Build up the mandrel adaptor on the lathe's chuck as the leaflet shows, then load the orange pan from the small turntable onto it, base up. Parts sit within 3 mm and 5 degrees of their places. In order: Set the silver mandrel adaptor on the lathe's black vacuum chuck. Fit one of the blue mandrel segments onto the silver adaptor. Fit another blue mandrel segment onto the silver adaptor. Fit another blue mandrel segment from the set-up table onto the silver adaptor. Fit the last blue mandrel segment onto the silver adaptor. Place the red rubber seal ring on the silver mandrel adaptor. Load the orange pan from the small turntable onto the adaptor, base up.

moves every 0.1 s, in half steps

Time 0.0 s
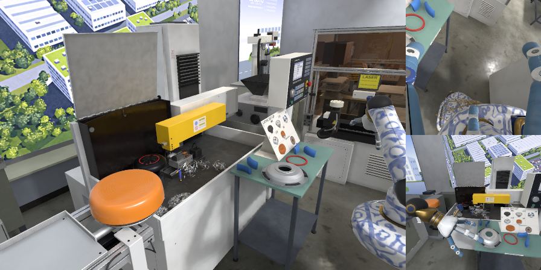C521 R675596497547561564576510436142t500418647i571541647m429541647e632594385

hold
R501500503
R497504512
R496508530
R496514551500502500500e472480539
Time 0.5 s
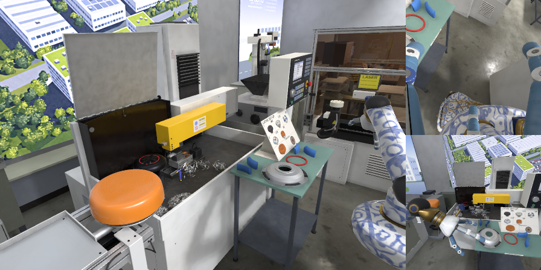C521 R675596500547561564576510435142t500418647i571541647m429541647e631593387

R496524570501504503500e461474558
R499534585501504505500e460468572
R506546601502504508500e463458587
R516556611505506512500e468452602
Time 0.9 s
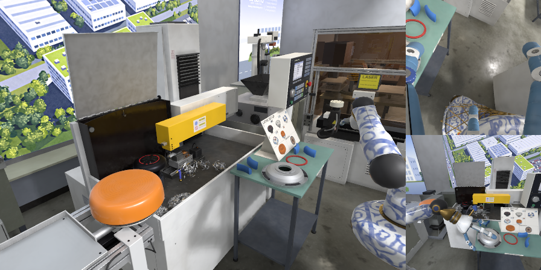C521 R675604518548562562573512432142t500418647i571541647m429541647e622586403

R526566617507508516500e474448615
R538576617510512522500e486444626
R551584614514516524500e502440634
R564586605518520529500e522438636
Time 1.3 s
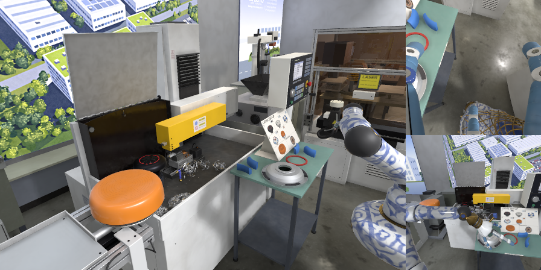C521 R682620542545565561563526426142t500418647i571541647m429541647e618575431

R573582589523526532500
R584576575527534532500
R589566557530538532500
R591554539531544530500
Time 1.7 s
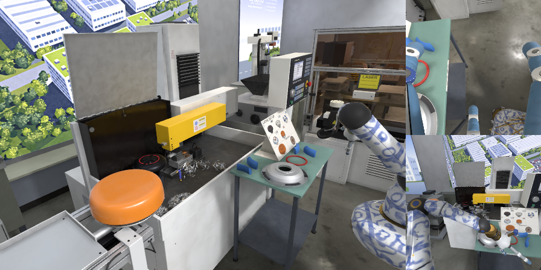C521 R699636559546564561535550421142t500418647i571541647m429541647e628563458

R594544521531550530500
R590532504530552527500e605448562
R585520490528554523500e607450542
R580510478525554521500e600458527
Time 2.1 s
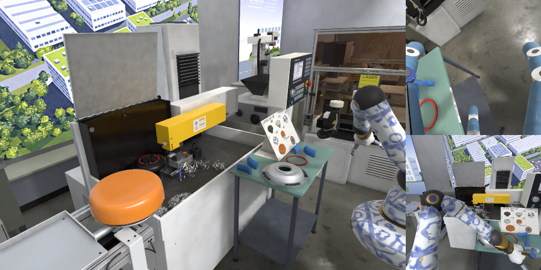C521 R718643561556561556494570429142t500418647i571541647m429541647e649553473

R568504471522550518500e587468514
R560500466519548516500e576474505
R549496464513542513500e565478496
R536494466510534511500e552482491
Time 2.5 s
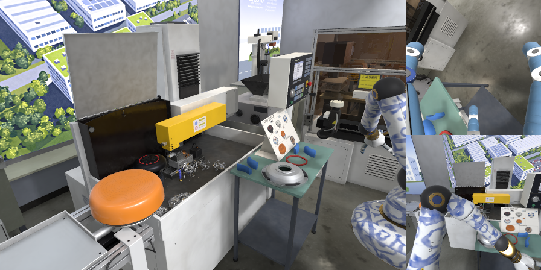C521 R732643553566561543463576447142t500418647i571541647m429541647e665548474

R526494471508528510500e538486490
R518494478506520506500e526492495
R513496487502512504500e516494496
Re505498499
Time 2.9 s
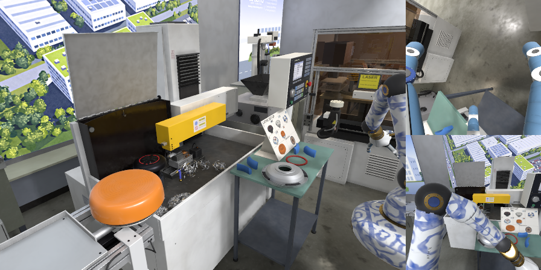C521 R736642548569563535452577457142t500418647i571541647m429541647e672545473

R501500498500502500500
hold
hold
hold
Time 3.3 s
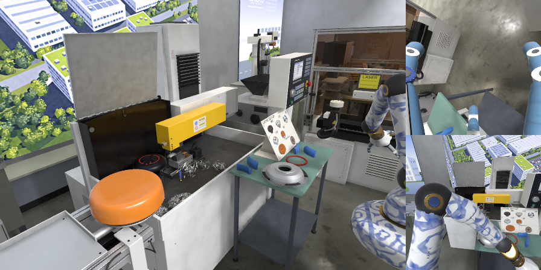C521 R736642548569563535452577458142t500418647i571541647m429541647e672545473

B503502498
B509507494
B517513490
R496498500 B525518486
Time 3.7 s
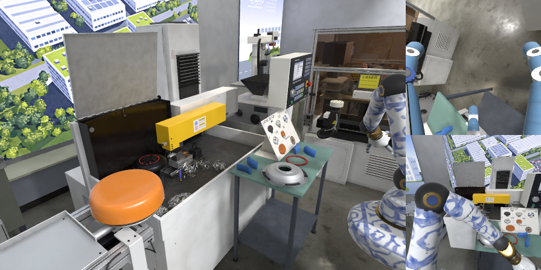C521 R732642546570563533451577459142t500418647i571541647m429541647e668545472

B532523481
B537527478
B542530475
B546533473
